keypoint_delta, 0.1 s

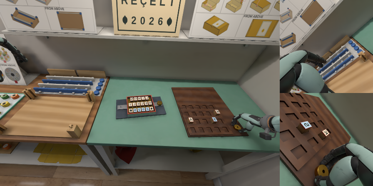R 488 487 273, 0 100 -1, -14 1 99, 21, tips 13 22 104, 20 55 105, 6 56 105. L -353 180 274, -1 100 0, 13 0 -99, 81, tips 13 10 103, 18 -89 104, 3 -90 105. Base. Camera 509, 2 70 71, 100 -3 0

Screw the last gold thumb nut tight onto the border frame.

R500500500499500515503500485t501510498i499495499m500494498 L500500500 B500500500
